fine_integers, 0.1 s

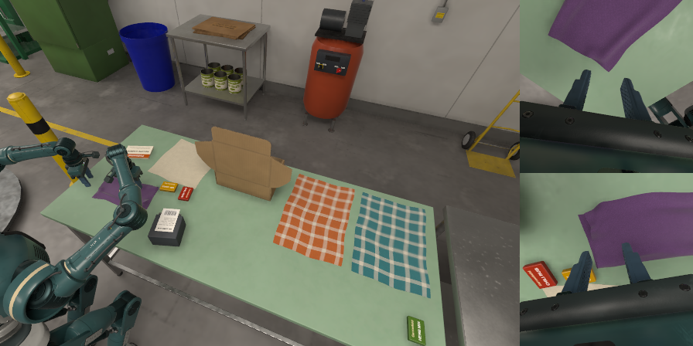R 533 -113 934, 0 1 -100, -18 98 1, 44. L 483 107 931, 0 1 -100, -83 -55 -1, 44. Base. Camera 31 -903 1857, 64 23 -74, 36 -93 2
53303,-11251,93406,-2881,31270,176,4408,48335,10743,93118,-27612,14820,22,4382,0,0,0

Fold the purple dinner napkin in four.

55560,-9982,94707,-2864,31219,160,4408,47773,9525,94318,-28745,12484,32,4382,-1,-20,-1
